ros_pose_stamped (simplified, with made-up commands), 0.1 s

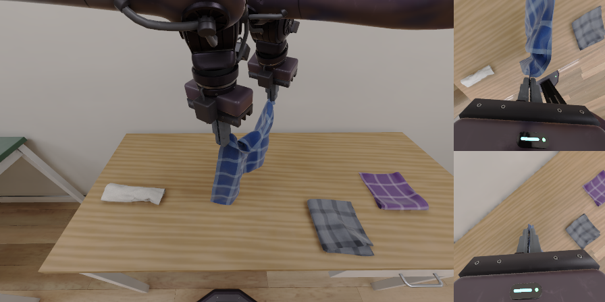R 610 -136 1201, 34 -25 -91, -59 -81 0, 2. L 412 9 1203, 6 -6 -100, -58 -81 1, 3. Base. Head 0 45. Camera 137 0 1444, 70 0 -71, 0 -100 0
right_pose: {position: {x: 0.6103, y: -0.1360, z: 1.2010}, orientation: {x: 0.929, y: -0.301, z: 0.206, w: 0.067}}
right_gripper: {position: 0.0025}
left_pose: {position: {x: 0.4122, y: 0.0086, z: 1.2031}, orientation: {x: 0.951, y: -0.307, z: 0.038, w: 0.017}}
left_gripper: {position: 0.0028}
base: {forward: 0.0000, left: 0.0000, turn_left: 0.000}
head: {pan: -0.002, tilt: 0.786}

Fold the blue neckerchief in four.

right_pose: {position: {x: 0.6105, y: -0.1360, z: 1.2010}, orientation: {x: 0.929, y: -0.301, z: 0.206, w: 0.068}}
right_gripper: {position: 0.0037}
left_pose: {position: {x: 0.4123, y: 0.0086, z: 1.2032}, orientation: {x: 0.951, y: -0.307, z: 0.039, w: 0.017}}
left_gripper: {position: 0.0038}
base: {forward: 0.0000, left: -0.0001, turn_left: 0.000}
head: {pan: -0.001, tilt: 0.786}
